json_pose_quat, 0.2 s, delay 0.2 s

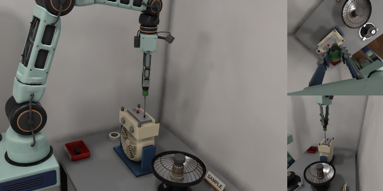R 486 60 398, 2 -1 -100, -43 -90 0, 31. Base. Camera -111 -945 841, 47 79 -40, 87 -48 7
{"arm": {"position": [0.486, 0.060, 0.398], "rotation": [0.002, 0.976, -0.219, 0.010], "gripper": 0.031}, "base": [0.000, 0.000, 0.000]}

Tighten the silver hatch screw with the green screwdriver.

{"arm": {"position": [0.489, 0.063, 0.394], "rotation": [0.000, 0.871, -0.492, 0.005], "gripper": 0.022}}
